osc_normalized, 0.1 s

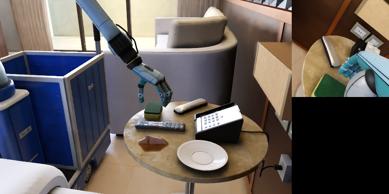R 122 665 604, 0 0 -100, 0 100 0, 80, tips 18 7 148, 25 104 149, 5 105 149, -15 106 145, -33 107 130. Camera 1020 824 1013, -90 -19 -40, -20 98 -2

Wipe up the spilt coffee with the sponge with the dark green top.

[0.000, 0.000, -0.044, 0.000, 0.000, -0.007, -0.41, 0.000, 0.000, 0.000, 0.000, 0.000, 0.000, 0.000, 0.000, 0.000, 0.000, 0.000, 0.000, 0.000, 0.000, 0.000]
